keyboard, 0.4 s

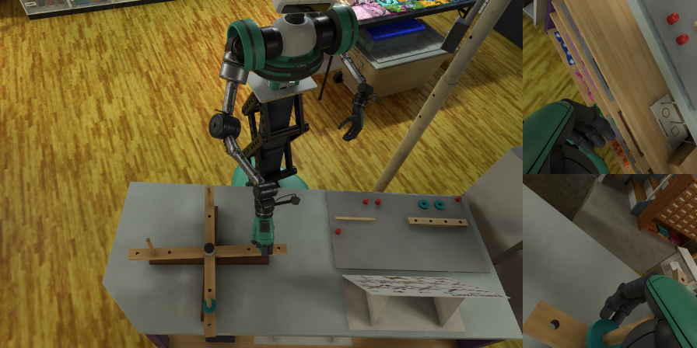R 103 1111 505, 1 100 2, 1 2 -100, 40, tips 15 18 124, 24 71 125, 6 74 126, -10 43 56, -22 42 51. L 473 1131 1089, -77 41 -49, -61 -70 37, 52, tips 15 -13 124, 21 -80 125, 4 -81 125, -12 -80 121, -27 -83 110. Base. Camera 2077, 6 80 59, 100 -8 0

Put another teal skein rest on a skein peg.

R> r62 z21 thumb 0 -10 0 index 0 12 0 middle 0 10 0 ring 0 -1 4 little 0 -1 4
